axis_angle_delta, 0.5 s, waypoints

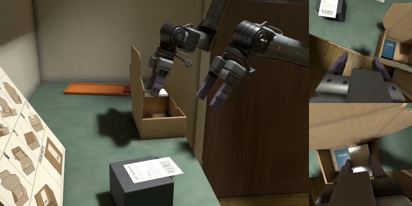R 482 -57 916, 30 -6 -95, -19 -98 0, 57. L 421 212 961, 53 -3 -85, -7 -100 -1, 77. Base. Camera 892 935 1242, -37 -87 -33, -92 38 2

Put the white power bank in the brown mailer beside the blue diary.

right position: 0.1 0.0 -6.0; gripper: 4.7
left position: 0.0 0.0 0.0
base: 0.0 0.0 0.0
